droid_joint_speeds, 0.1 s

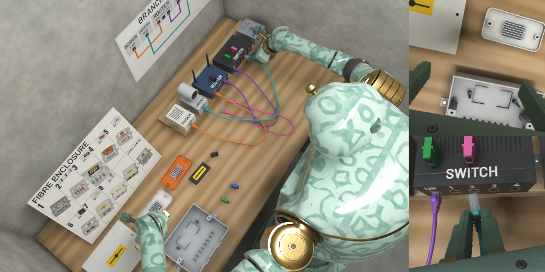R joints 21 43 -12 86 66 -71 14, 552 -420 86, 59 9 -80, 18 -98 2, 12. L joints 106 77 -123 117 -128 69 -153, 417 385 157, 27 0 -96, 0 -100 0, 110. Torso joints 424. Base. Camera 40 399 1303, 34 -30 -89, -81 -58 -11

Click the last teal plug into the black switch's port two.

[0.04, -0.15, -0.07, -0.25, -0.15, 0.23, -0.19, 1.00, 0.00, 0.00, 0.00, 0.00, 0.00, 0.00, 0.00, 0.00, 0.000, 0.000, 0.000, 0.00]
